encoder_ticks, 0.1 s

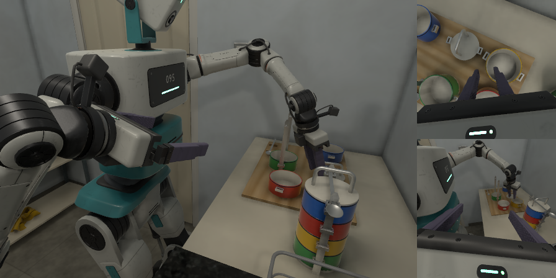R joints -7 46 47 134 -48 92 -23, 267 -212 329, 16 93 -33, 95 -23 -18, 128. L joints 107 27 -125 89 -97 64 94, 586 210 94, 32 20 -93, 51 -86 -1, 40. Torso joints 363. Base. Camera 484 -606 507, -32 87 -38, 94 35 1
1964,2570,2585,3574,1503,3100,1786,128,3263,2354,629,3056,943,2781,3120,40,363,0,0,2048

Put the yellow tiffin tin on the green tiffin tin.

1965,2570,2584,3574,1503,3100,1786,128,3252,2352,628,3047,939,2774,3119,40,363,0,0,2048
